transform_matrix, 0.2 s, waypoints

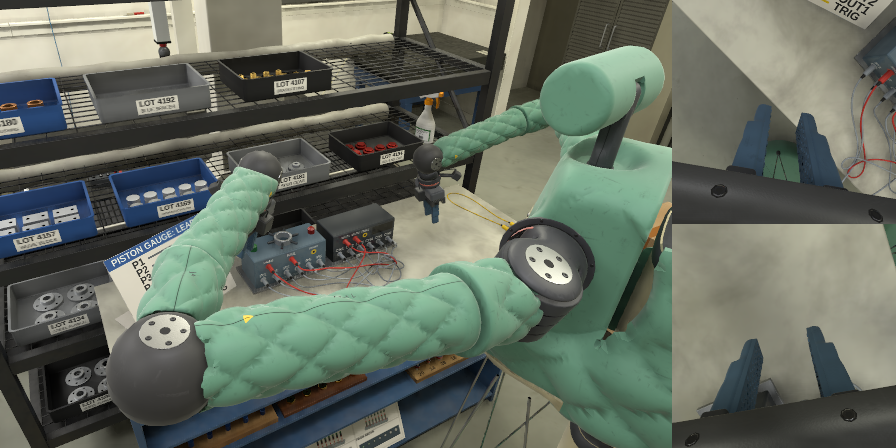R 506 -357 133, -12 -17 -98, -82 58 0, 39. L 654 304 310, 26 4 -97, 18 -98 0, 23. Camera -20 901 957, 49 -68 -55, -80 -60 3
right matrix: -0.565 -0.817 -0.117 0.506 -0.799 0.577 -0.169 -0.357 0.205 -0.002 -0.979 0.133; gripper: 0.039
left matrix: 0.951 0.175 0.255 0.654 0.170 -0.985 0.044 0.304 0.259 0.001 -0.966 0.310; gripper: 0.023

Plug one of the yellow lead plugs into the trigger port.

right matrix: -0.751 -0.644 -0.144 0.480 -0.633 0.765 -0.120 -0.408 0.187 0.001 -0.982 0.131
left matrix: 0.951 0.175 0.254 0.653 0.169 -0.985 0.045 0.304 0.258 0.001 -0.966 0.310
